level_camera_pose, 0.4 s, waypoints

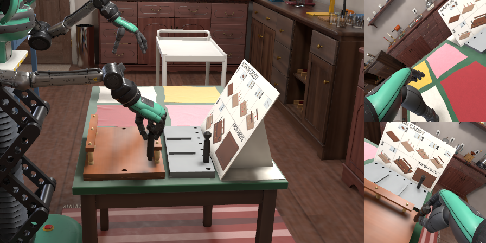R -71 515 1281, -2 98 20, 99 0 11, 6, tips 16 32 124, 15 60 125, 7 45 63, -11 43 55, -22 42 50. L -199 414 1935, 0 100 0, -99 0 -12, 96, tips 15 12 123, 21 -106 124, 4 -106 125, -13 -107 122, -28 -104 102. Base. Camera 1406, 1 34 94, 100 -3 0
R482629570498598520599500511006t500500500i500500500m500500500r500500500l500500500 L450603734500600500401500488096t500500500i500500500m500500500r500500500l500500500 B500500500

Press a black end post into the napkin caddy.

R467630570498598521599500511000t501511497i502489497l501500500 L450604734
